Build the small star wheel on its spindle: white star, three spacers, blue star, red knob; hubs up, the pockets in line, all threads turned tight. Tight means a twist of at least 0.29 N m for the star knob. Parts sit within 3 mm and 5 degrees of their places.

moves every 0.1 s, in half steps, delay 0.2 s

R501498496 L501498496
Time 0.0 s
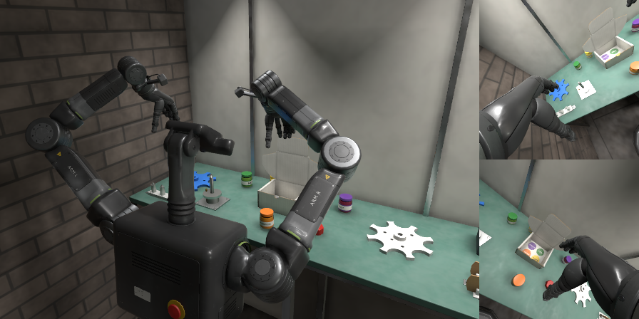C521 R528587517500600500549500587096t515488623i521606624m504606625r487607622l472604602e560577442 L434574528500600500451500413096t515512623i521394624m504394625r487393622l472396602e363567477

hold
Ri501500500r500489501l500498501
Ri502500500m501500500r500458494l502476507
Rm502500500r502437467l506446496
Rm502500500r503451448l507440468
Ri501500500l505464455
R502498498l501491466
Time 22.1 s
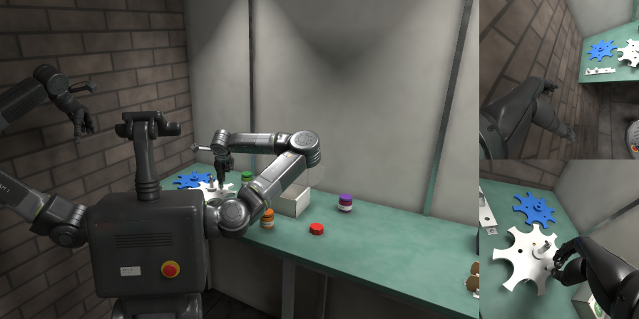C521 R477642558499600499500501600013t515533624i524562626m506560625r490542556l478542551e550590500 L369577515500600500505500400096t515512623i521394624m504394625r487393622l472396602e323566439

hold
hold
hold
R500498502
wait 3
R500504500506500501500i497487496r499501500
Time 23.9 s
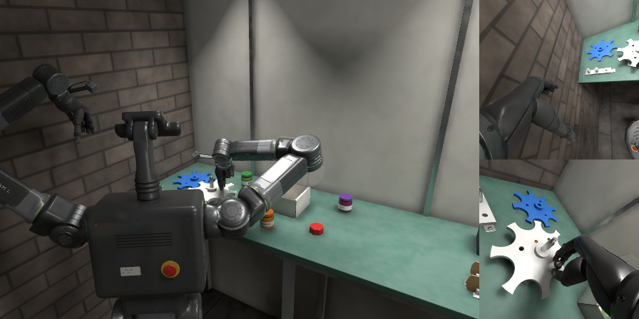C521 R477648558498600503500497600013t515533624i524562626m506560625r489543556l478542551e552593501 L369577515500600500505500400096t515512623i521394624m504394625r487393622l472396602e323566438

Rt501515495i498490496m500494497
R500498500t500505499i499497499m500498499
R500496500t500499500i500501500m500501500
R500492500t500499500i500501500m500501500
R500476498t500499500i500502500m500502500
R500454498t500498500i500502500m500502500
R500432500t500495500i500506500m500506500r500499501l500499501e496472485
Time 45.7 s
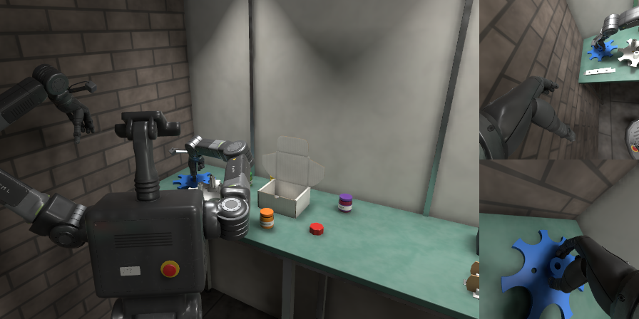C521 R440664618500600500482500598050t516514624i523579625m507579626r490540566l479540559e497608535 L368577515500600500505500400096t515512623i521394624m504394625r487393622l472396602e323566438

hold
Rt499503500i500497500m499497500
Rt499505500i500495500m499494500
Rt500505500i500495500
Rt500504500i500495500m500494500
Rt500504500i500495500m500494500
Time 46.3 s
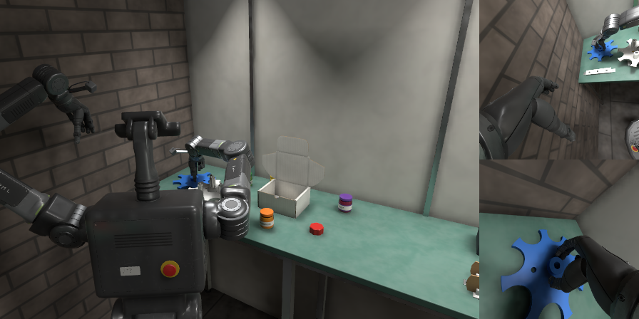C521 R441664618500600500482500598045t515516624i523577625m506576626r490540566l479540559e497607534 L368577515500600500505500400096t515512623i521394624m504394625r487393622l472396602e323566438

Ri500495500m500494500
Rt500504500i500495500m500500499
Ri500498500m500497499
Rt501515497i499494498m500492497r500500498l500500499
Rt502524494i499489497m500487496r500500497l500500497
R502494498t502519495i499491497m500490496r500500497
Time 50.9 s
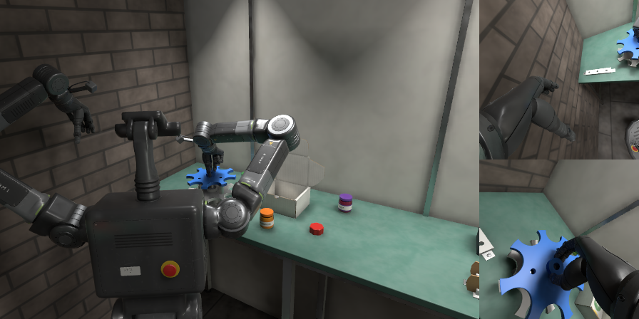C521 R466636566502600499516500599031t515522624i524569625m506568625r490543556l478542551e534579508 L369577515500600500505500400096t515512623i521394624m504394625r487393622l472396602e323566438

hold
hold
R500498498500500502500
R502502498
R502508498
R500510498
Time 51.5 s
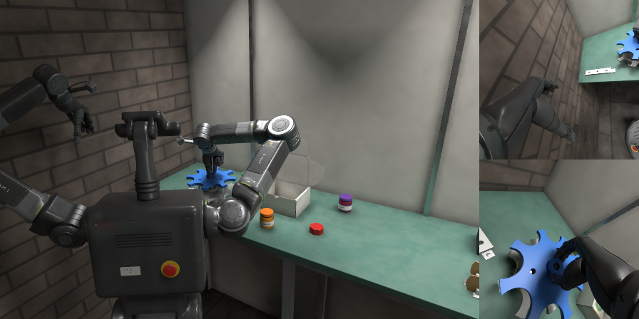C521 R467637566502600499516500599031t515522624i524569625m506568626r490543556l478542551e534579508 L369577515500600500505500400096t515512623i521394624m504394625r487393622l472396602e323566438

R500510500
R500510500
hold
R500500498
hold
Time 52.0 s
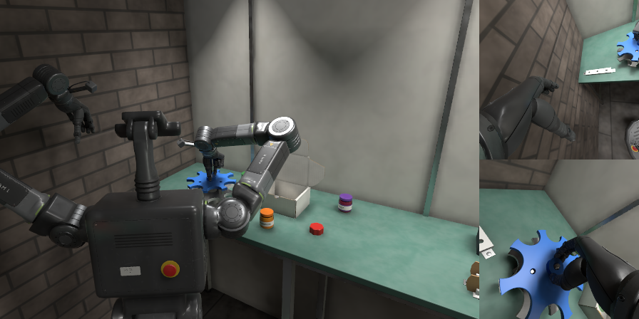C521 R467640566501600499516500599031t515522624i524569625m506568626r490543556l478542551e534581509 L369577515500600500505500400096t515512623i521394624m504394625r487393622l472396602e323566438

hold
Rt501515497i499493499m500493498
Rt501500500i500499500m500499500
Rt500499500i500501500m500501500
R500492498t500499500i500502500m500501500
R500480498t500499500i500502500m500502500
R504468497500502500500t500498500i500502500m500502500
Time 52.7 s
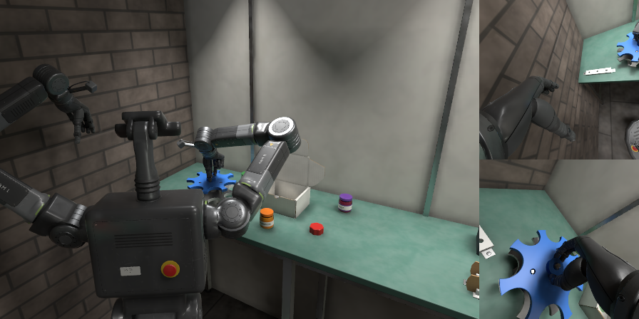C521 R467640566501600499516500599035t515520625i524570626m506570626r490543556l478542551e534581509 L369577515500600500505500400096t515512623i521394624m504394625r487393622l472396602e323566438

R517460490t500493499i500507499m500509499r500498503l500498503e511484477
R533458480500502500500t500491500i500511500m500512500r500499503l500499503
R559468461500502500500m500509500r500498506l501498506
R581482448500504500500m500504500r500499504l500499504
R594494442500506500500l500500503
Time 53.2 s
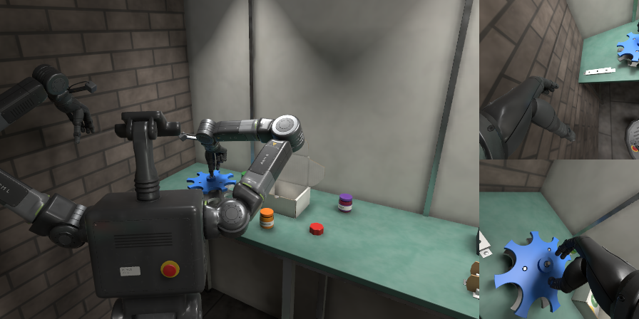C521 R471632563501600499518500598053t515513624i524580626m506581626r490542559l478541553e537578505 L368577515500600500505500400096t515512623i521394624m504394625r487393622l472396602e323566439

R594502440500506500500r500500502l500500502
R592508441500504500500r500500502
R592512441500504500500r500500502
R592512441498506500500r500500502l501500501e570588428
R590512441e559600431
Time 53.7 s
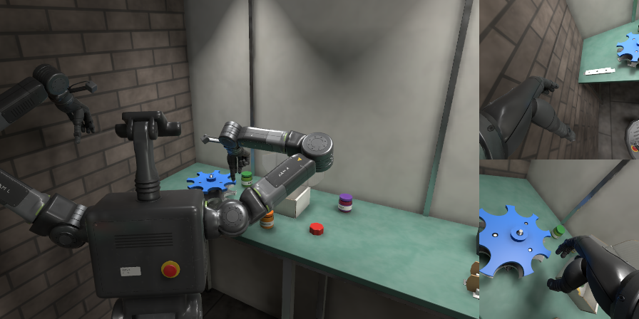C521 R495632548500600500522500598057t515510625i524583626m506583626r490541564l478540558e557588488 L369577515500600500505500400096t515512623i521394624m504394625r487393622l472396602e323566439

R592512443498504500500
R592512443500506500500r500499501
R590512443500506500500
R590512443498506498500
R590512443498504498500e504592420
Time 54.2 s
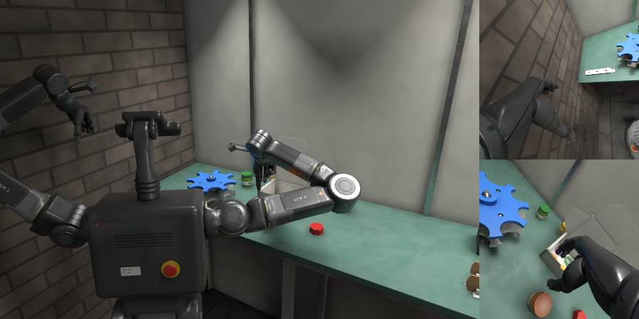C521 R519635533500600500526500596057t515510625i524583626m506583626r490540566l479540559e572613468 L369577515500600500505500400096t515512623i521394624m504394625r487393622l472396602e323566438

R592512443498504500500e495586417
R592514443500506500500e485572411
R590516443500506500500e479562409
R588524443e470544401
R586530446498504498500e468538405
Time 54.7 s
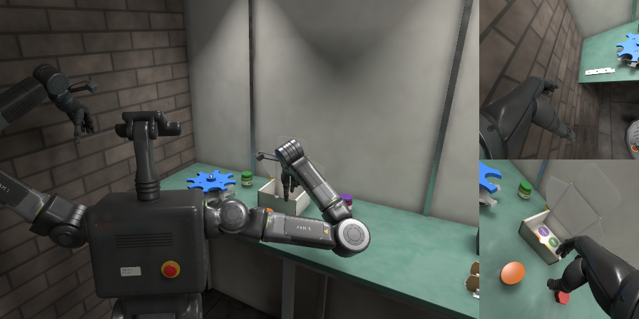C521 R543639518499600501531500595057t515510625i524583626m506583626r490540566l479540559e572637446 L369577515500600500505500400096t515512623i521394624m504394625r487393622l472396602e323566438

R581544450500506498500
R568558458
R544558473500502500500
R520550488e472526468
R506530499e484518486
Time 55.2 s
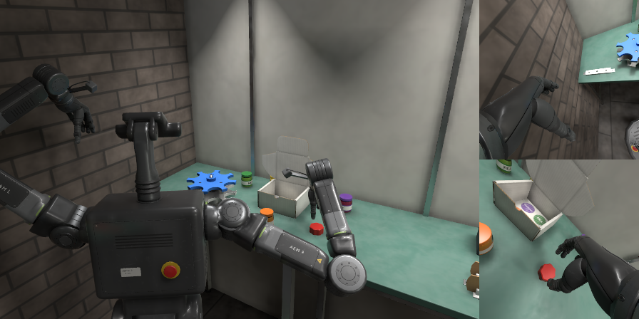C521 R563650505499600501534500594057t515510625i524583626m506583626r490540566l479540559e563649422 L369577514500600500505500400096t515512623i521394624m504394625r487393622l472396602e323566439

R500512502
hold
hold
hold
hold
hold
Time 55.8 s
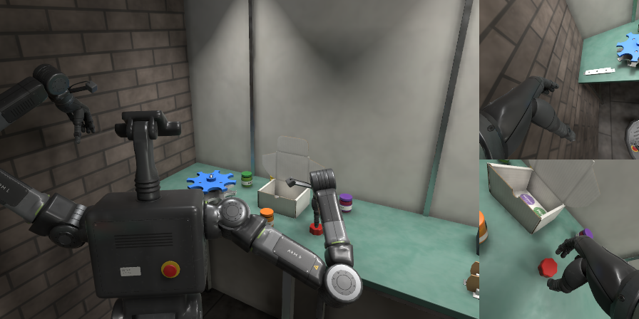C521 R565656504500600500534500594057t515510625i524583626m506583626r490540566l479540559e559653418 L369577515500600500505500400096t515512623i521394624m504394625r487393622l472396602e323565439

R496496503
hold
R498498504
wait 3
R498516504
R497534506498500498500
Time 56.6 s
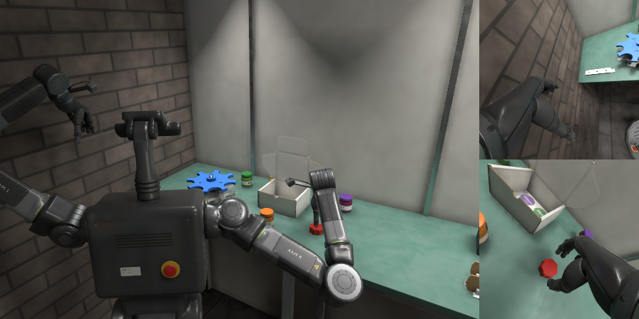C521 R565656504500600500534500594057t515510625i524583626m506583626r490540566l479540559e559653418 L369577515500600500505500400096t515512623i521394624m504394625r487393622l472396602e323565438

R497540506e488512486
R498534504e487516490
R500526502
R500518502
R500510502
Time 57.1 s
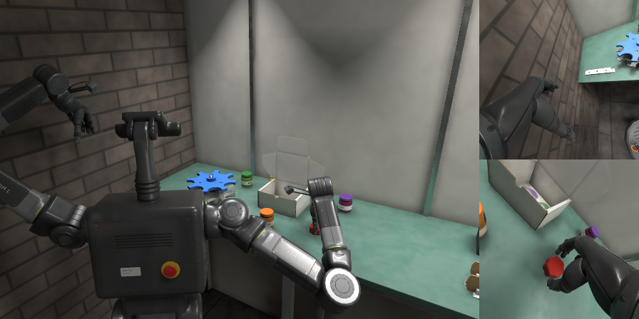C521 R564664505500600500534500594057t515510625i524583626m506583626r490540566l479540559e557655416 L369577515500600500505500400096t515512623i521394624m504394625r487393622l472396602e323566439

hold
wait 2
Rt500505500i500495500m500494500
hold
Ri500495500m500494500
Rt500504500i500495500m500494500
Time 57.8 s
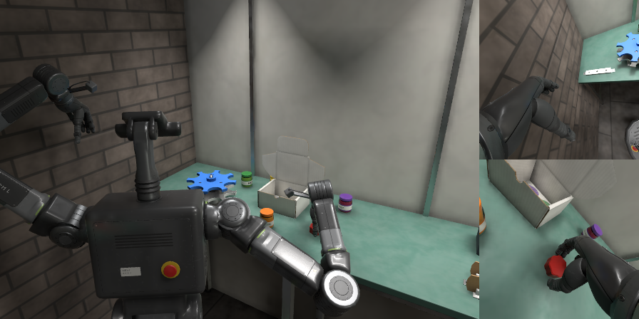C521 R564666505500600500534500594055t515511625i524582626m506581626r490540566l479540559e556655414 L369577515500600500505500400096t515512623i521394624m504394625r487393622l472396602e323566439

Rt500504500i500494500m500494500
Rt500504500i500494500m500494500
Rt500499500i500494500m500500499
Rt500507499i499497499m500496498
Rt501519496i499493498m500491497r500500498l500500498
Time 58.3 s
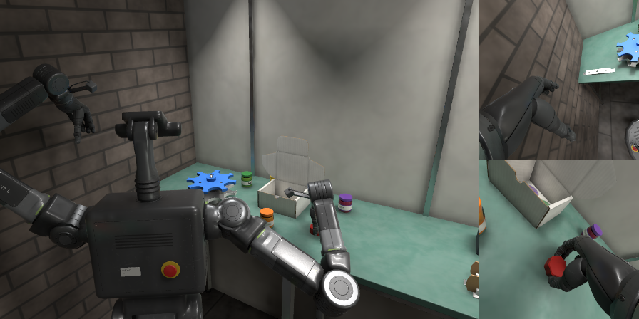C521 R565666505500600500534500594042t515516625i524573626m506573626r490540566l479540559e556655414 L369577515500600500505500400096t515512623i521394624m504394625r487393622l472396602e323566439

Rt502530493i498488497m499487496r500500497
R498488502t503530492i498486496m499486495r500500497l501500497
R498470502t503530492i498485496m499485495r500500497
R491446507r500500497l501500498e523482527
R478422515t502529492r500500497l500500498e537472543
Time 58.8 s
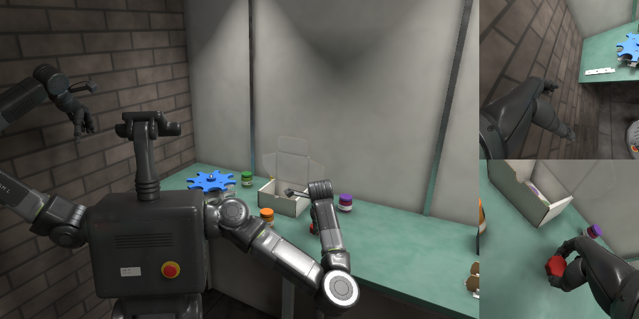C521 R564665505500600500534500594039t515518624i523572625m506572625r490540563l479540557e556655415 L369577515500600500505500400096t515512623i521394624m504394625r487393622l472396602e323566439

R458412527500498500500r500500497l500500498e547458560
R441420539e549446571
R427434547500496502500r500501498l500501498e544440580
R417448552500496502500e539440586
R412458555500496500500
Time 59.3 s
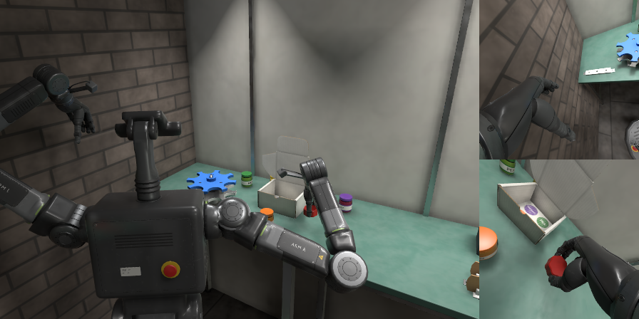C521 R557647510500600500533500594038t515518624i523572625m506571625r490539559l479540554e565646427 L369577515500600500505500400096t515512623i521394624m504394625r487393622l472396602e323565438

R410468559500494500500r499501498l500501499
R408474559500494500500
R408478559500496500500
R408478559500496500500r500502499
R408476559500496502500
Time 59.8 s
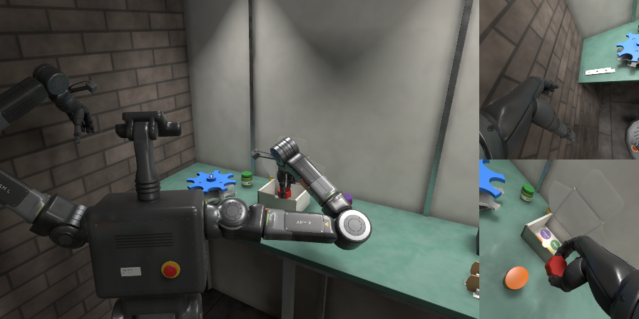C521 R535637523500600500529500596038t515518624i523572625m506571625r490541557l478541552e573629450 L369577515500600500505500400096t515512623i521394624m504394625r487393622l472396602e323566439

R408476557500494502500e477430600
R408476557
R408476559502496500500
R408478559500494500500
R408478559
